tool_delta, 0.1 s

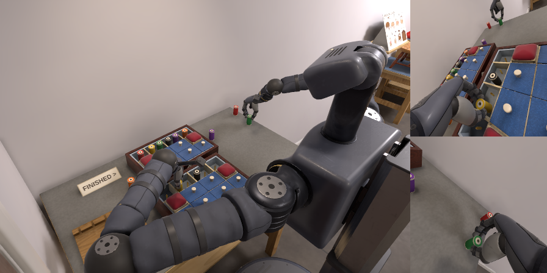R 227 725 1128, 0 100 0, -67 0 74, 18, tips 15 29 124, 25 61 126, 6 63 125, -10 40 59, -21 40 53. L -92 698 653, 4 100 0, 4 0 -100, 18, tips 15 -30 125, 24 -63 126, 6 -62 125, -10 -43 56, -22 -42 51. Base. Camera 776, 0 60 80, 100 0 0

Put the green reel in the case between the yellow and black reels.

R500500493500500500485t501511497i499493498m500495498r500501499l500501498 L500500501500500500486t500498500i500502500m500501500r500500500l501501501 B500500500
